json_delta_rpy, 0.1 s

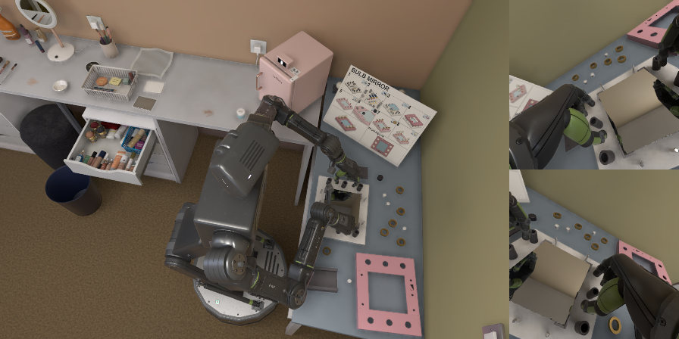R 414 124 75, 0 20 -98, 100 -2 0, 37, tips 15 11 125, 15 83 125, 6 43 74, -10 40 66, -22 39 60. L 418 309 72, 0 -16 -99, -100 2 -1, 37, tips 15 -12 124, 15 -82 125, 6 -44 74, -9 -40 66, -21 -39 60. Base. Camera 170 -456 1441, -9 48 -87, 98 19 0

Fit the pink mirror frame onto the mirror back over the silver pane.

{"right": {"position": {"x": -0.6, "y": -1.5, "z": 0.3}}, "left": {"position": {"x": -0.8, "y": -1.3, "z": 1.0}}}
